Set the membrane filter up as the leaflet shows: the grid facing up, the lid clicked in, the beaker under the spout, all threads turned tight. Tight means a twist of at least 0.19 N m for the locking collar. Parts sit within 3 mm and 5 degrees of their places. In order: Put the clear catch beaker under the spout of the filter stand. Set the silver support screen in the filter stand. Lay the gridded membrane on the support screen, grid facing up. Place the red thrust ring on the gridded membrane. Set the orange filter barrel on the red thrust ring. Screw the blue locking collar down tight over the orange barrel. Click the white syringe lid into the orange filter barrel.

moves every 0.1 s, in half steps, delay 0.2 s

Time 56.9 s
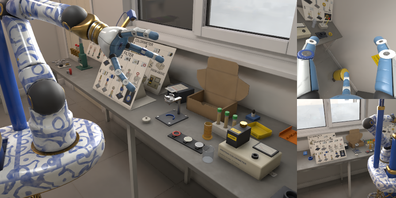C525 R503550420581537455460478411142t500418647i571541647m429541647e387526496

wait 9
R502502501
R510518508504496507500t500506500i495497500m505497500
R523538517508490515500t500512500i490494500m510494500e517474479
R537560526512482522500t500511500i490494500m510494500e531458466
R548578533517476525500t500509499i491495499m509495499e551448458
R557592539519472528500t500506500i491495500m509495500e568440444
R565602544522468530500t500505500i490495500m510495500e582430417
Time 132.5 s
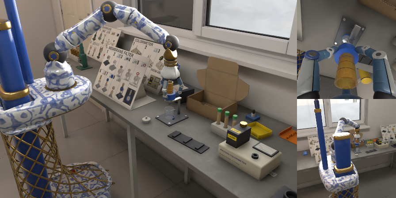C525 R528634553498600500532500405053t500467646i529518646m469517646e460540583

R505502503500618498500
R504500501500620498500
R504502501500620498500t500518494i473484488m528485488
R502502501500620500500
R502502501500620500500
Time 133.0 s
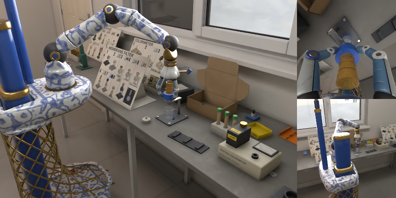C525 R528634553499600500432500427053t500468646i530519646m470519646e461543589

R500502502500620500500e505524530
R500502502500616498500
R500502502500598500500
R501502504500572500500
R501502504500540500500
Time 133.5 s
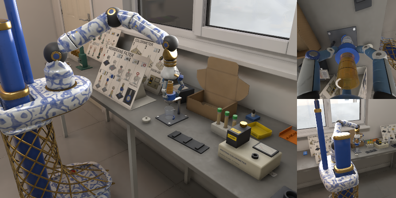C525 R528634553500600500403500523053t500468646i531518646m471519646e463548595

Ri471486487m526484488
hold
hold
R500500500500500500500
hold
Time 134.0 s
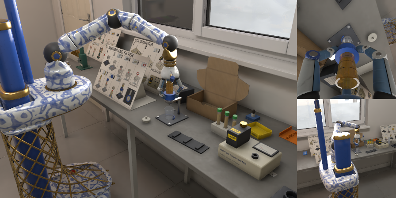C525 R528634552500600500411500546053t500467646i531518646m471519646e463549596

hold
hold
R500500500t500519493i470487487
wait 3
R500500502500498500500t500513496i479490492m519489493
R501502504500492500500t500504499i493497499m506497499
R501502504500480500500t500499500i501500500m500501500
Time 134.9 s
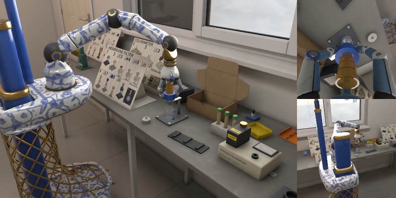C525 R528634552500600500411500546053t500467646i530518646m470518646e463549596

R500502502500464502500t500499500i501501500m499501500
R502502501500444502500t500499500i501501500m499501500
R502502500500424500500t500498500i501501500m498501500
R500500500500404500500t500493500i504502500m495503500
R500498500500390500500i505501499m495502500
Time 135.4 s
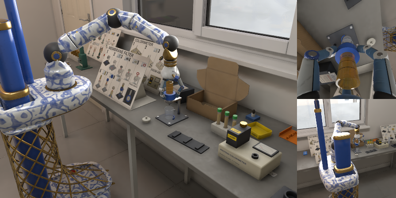C525 R528635553500600500401500515058t500465646i533521647m469519646e462547594

R502498500502384500500t500495500i503501499
R500500502502382500500i501500500
R500500502500382500500
R500498500500382500500
R500500500500382502500e497490480
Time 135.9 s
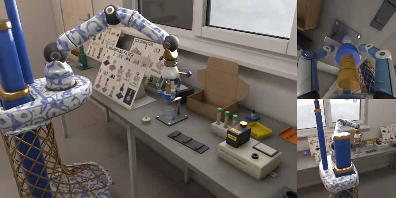C525 R528635553500600500435500424069t500458646i537522646m464521646e461542588

R500500500500382502500
R499500502500382500500
R498498500502380500500
R498498500502382500500
R498500500500384502500
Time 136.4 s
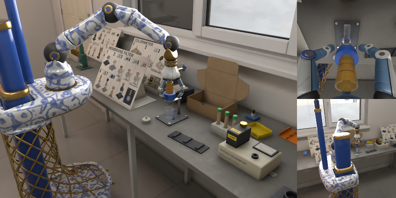C525 R528635554499600500537500407069t500458646i537522647m464521646e460539581

R498500500500382502500
R500500498500382500500
R500500498500382500500
R498500500500384502500
R498500499500382502500
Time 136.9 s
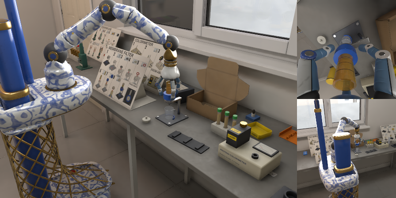C525 R528635554499600499599501488069t500458646i537522647m464521646e458536574

R498500499502382501500
R498500499502382501500
R500500498500382500500
R500500498500382500500
R500500498500382500500
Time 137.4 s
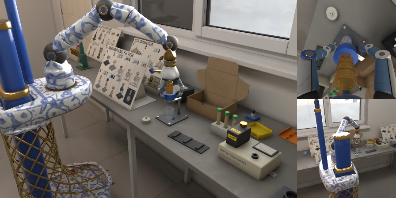C525 R527635553499600499558501581069t500458646i537522647m464521646e457534566

R501500498500384502500
R501500498500382502500
R500500500502382500500
R500500500502382500500
R500498500500386500500
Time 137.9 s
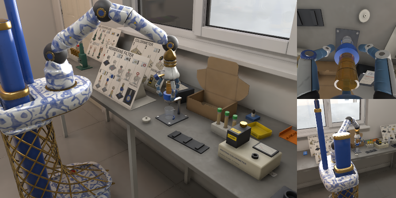C525 R528635553500600499456501590069t500458646i537522647m464521646e455535558

R502500500500394502500
R500500500500422502500
R500500500502450500500
R500500500502476500500
R500500500500492500500
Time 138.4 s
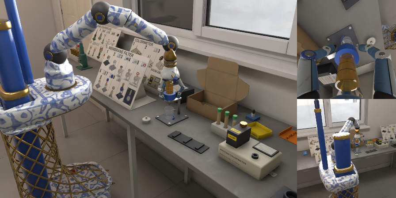C525 R528635553500600500403500523069t500458646i537522647m464521646e455536552

hold
hold
R500500500500508500500t500502500i498498500m502499500
R500500500500516500500t500508500i493496500m507496500
R500500500500526500500t500512500i490494500m510494500e501496514
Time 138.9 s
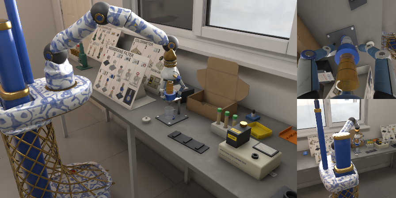C525 R528635553500600500401500517069t500458646i537522647m464521646e455537552

R500500498500538500500t500503500i495497499m504497500
R500498500500558498500t500507497i488493496m512493496
R498500500500576498500t500516494i479488491m522486491
R498498500498594500500t500520493i473486488m526483488
R500498500498608500500
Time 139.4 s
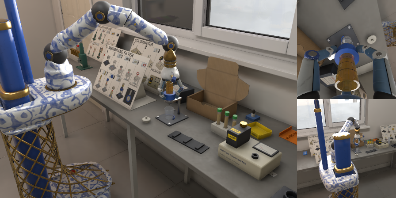C525 R528635553500600500414500551054t500466646i531517646m470519646e455535556

R500498500500616500500
R499498502500620498500i475487489
R500498502498620500500
R500496502498618500500
R501498504500616500500
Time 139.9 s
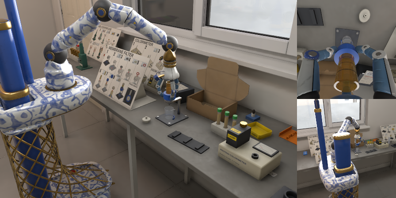C525 R527635553500600499498501600053t500466646i530516646m470518646e456534563

R501498504500618498500
R501496504500618500500
R501496504500618500500
R501498504500618500500i475489490
R501496504498616500500
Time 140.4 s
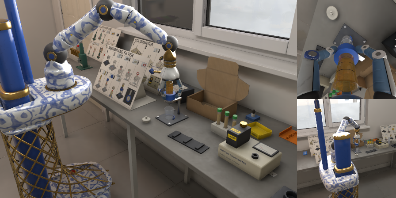C525 R527635553499600500587501550053t500465646i530516646m470517646e458535571

R503496503498618500500
R503496503500620498500
R503496503500618498500
R503496503500618498500
R503496503500618500500i478487490
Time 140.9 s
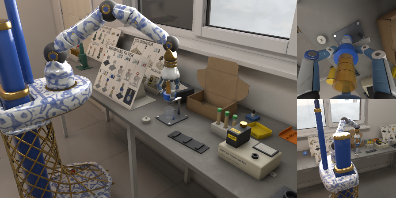C525 R528635553499600500585501447053t500465646i528517646m468517646e459538578

R503496503500618500500e506516533
R503496503498618499500m528485487
R503496503498616499500
R503496503500616498500
R502496501500618500500
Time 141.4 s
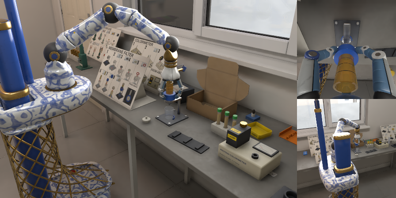C525 R528635553499600500494500400053t500467646i528518646m468518646e461541586

R502496501500618500500
R500496502500618498500i477484489m528483487
R500496502500616498500
R501496504500616500500
R500496502500612500500
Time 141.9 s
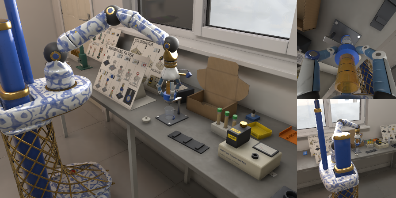C525 R528635553500600500409500458053t500467646i530518646m470519646e462545591

R500496502500602500500i474486488m525481487
R500496502500576500500e503518520
R501496504500548500500
R501496504500522500500
hold
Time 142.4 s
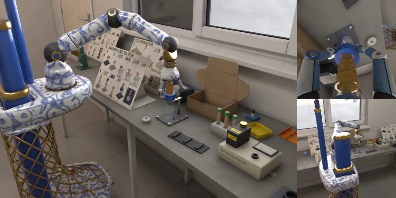C525 R528636552500600500409500541053t500467646i531517646m471519646e463550596

R501496504500500500500i472488488m523481488
hold
R500500500500500500500
hold
hold
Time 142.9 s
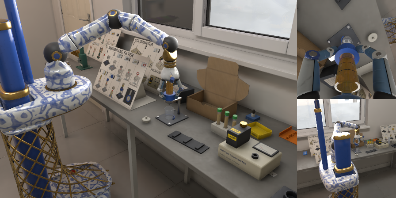C525 R528636552500600500412500547053t500467646i531517646m471519646e463550596

hold
R500500500500500500500
hold
hold
hold
Rt500517494i475488490m524483489
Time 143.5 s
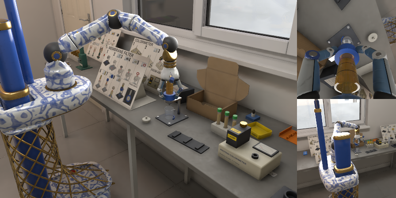C525 R528636552500600500412500548053t500467646i530517646m470519646e463550597

R500498502500494500500t500508497i487494496m512491496
R501496504500488500500t500499500i500500501m500500501
R501496504500476500500i501500500m499500500
R501498504500462502500t500499500i501500500m499501500
R500500502500442502500t500499500i500500499m498501499
R502500500500424500500t500497500i501500499m497502500
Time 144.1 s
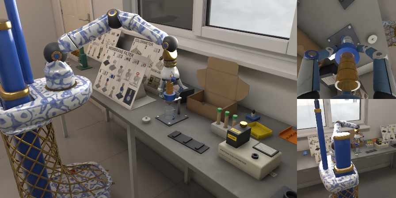C525 R528635553500600500406500533058t500465646i533520647m469519646e463549596

R501500498500404500500t500494500i504501499m495502500
R500500500500388502500t500494500
R500500500500384500500i504501500
R500500500502382500500i501500500
R500498500502382501500m499500500e497486478
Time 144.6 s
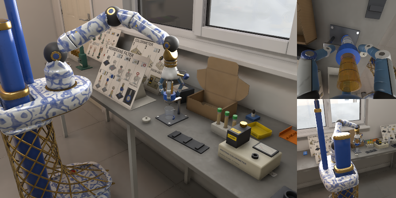C525 R528635553500600500414500448068t500458646i537522646m464521646e462545591

R500498502500384502500
R500500502500384500500
R499500502502382500500
R498500500500382500500
R498498500500382500500
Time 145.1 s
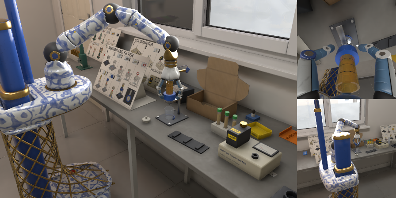C525 R528635554499600500504500400069t500458646i538521646m464521646e461541585

R498500500500382502500
R498500500500382502500
R500500498500382502500
R498498499502382501500
R498498499502382501500
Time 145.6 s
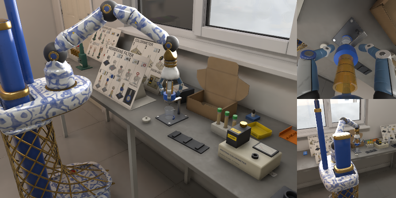C525 R528635554499600499590501456069t500458646i538521646m463521646e459537578

R498500500502382500500
R498500500500384500500
R498500499500382500500
R500500498500382502500
R500500498500382502500
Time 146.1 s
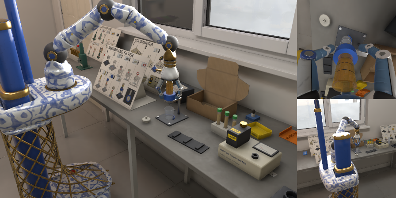C525 R527635554499600499581501558069t500458646i538521646m463521646e457535570

R500500498500384500500
R500500498502382500500
R501500498502382501500
R501500498500382502500e496504476
R500500498500384500500
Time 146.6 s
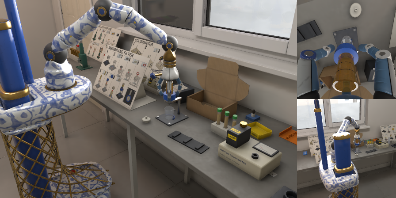C525 R527635553500600500486500599069t500458646i538521646m463521646e456535561

R500500500500384500500
R501500498502386500500
R502500500502394501500
R500500500500418500500
R500500500500448500500
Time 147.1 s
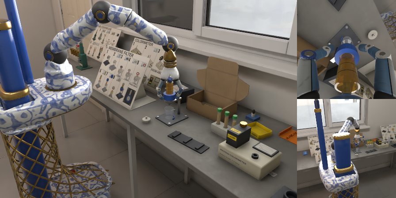C525 R528635553500600500408500540069t500458646i538521646m463521646e455536554

R500500500500476500500
hold
hold
hold
R500498500500506500500t500505500i495498500m505497500
R498498500500514500500t500510500i490495500m509495500
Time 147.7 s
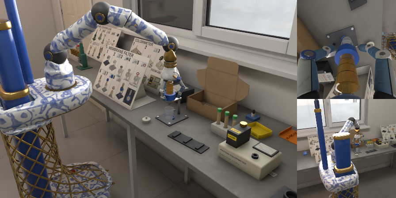C525 R528635553500600500401500517069t500458646i538521646m463521646e455537552

R498500500500526500500t500511500i490494500m510494500
R500500500500540500500t500501500i497498499m503498499
R500500500500558500500t500506498i490494497m511493496
R500500500500574498500t500515495i479489492m521487491
R500500500498594499500t500519493i474486489m525484489
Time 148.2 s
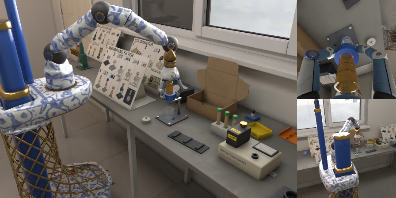C525 R528635553500600500408500539056t500465646i532518647m469519647e455536555

R498498500498610500500
R499498502500618500500
R500498502500616498500i476487489
R500498502500616498500
R500498502500618500500
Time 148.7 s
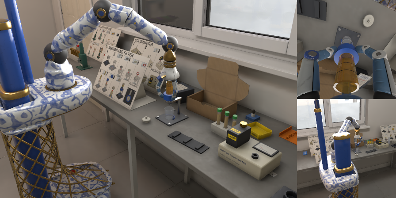C525 R527635553500600500476500597053t500466646i530517646m470517646e456535562

R500498502500618500500
R501498504498618500500
R501498504498618500500
R501498504500618500500t500519493i476489490
R501498504500618498500
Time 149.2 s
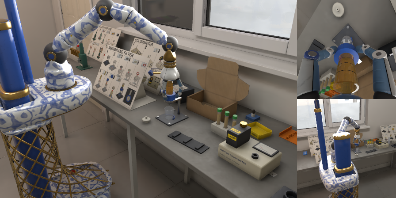C525 R527636553499600499574501567053t500465646i530516646m470516646e458535570

R501498504500618498500
R501496504500618500500
R503496503500618500500
R503498503500616500500
R503498503500616500500i478488490m527488488
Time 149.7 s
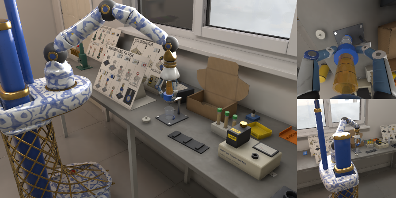C525 R528636553499600500594501466053t500465646i529517646m469516646e459537577

R503496503500618500500
R503496503498620499500
R503496503498616499500
R503496503500616498500
R502496501500618498500t500517494i478486490m528486488
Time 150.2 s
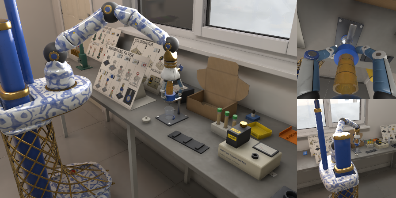C525 R528636553499600500515500401053t500467645i528518646m468517646e461540584

R502496501500618500500
R502496501500618500500
R502496501500618498500
R500496502500612498500
R500496502500600498500e504518526
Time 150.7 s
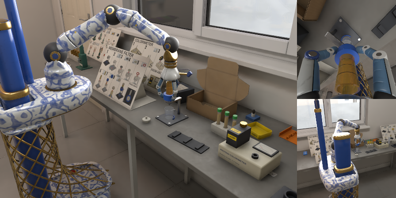C525 R528636553499600500421499439053t500468645i530518646m469519646e462544590

R500496502500576500500i474486489m524482488
R500496502500556500500
R500496500500544500500i471489489m520480489
R500496500500540500500
R500496500500532500500i470490488m519479489
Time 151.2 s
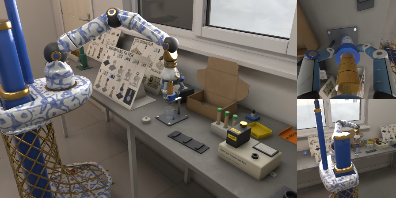C525 R528636553500600500400500506053t500467645i533516646m473521646e463548594

R500500500500490500500i469493488m517478489
Ri467494488m516475489
hold
hold
hold
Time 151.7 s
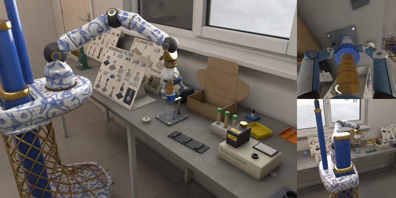C525 R528636553500600500401500512053t500467645i532517646m472521646e463548594

R500500500500500500500
Ri470493488m519476488
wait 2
Rt500512496i479494493m516483493
Rt500503499i494498499m504495499
Rt500499500i501500500m499500500
R500500502t500499500i501501500m499500500
Rt500498500i500501500m498500500
Rt500498500i500501500m498500500
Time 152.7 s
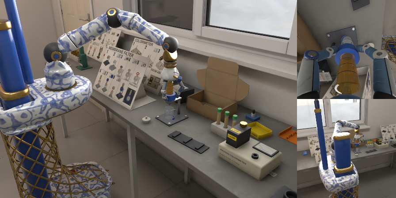C525 R528636553500600500401500512057t500466645i534517646m470522646e463548594

Rt500494500i503503500m494502500
Rt500493501i504504500m494501500
hold
Rt500497501i501502500
Rm498499500
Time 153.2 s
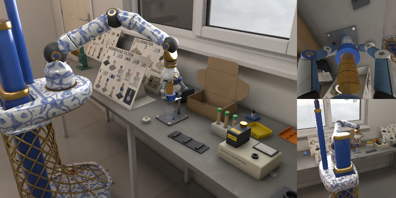C525 R528636553500600500401500512069t500458646i538521646m464522646e463548594

Rt500499500
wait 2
R500476500t500503500i497498500m503499500
R499450502m503498500
R499430502t500510498i488493497m512493497
R498424500t500501500i499499500m501500500
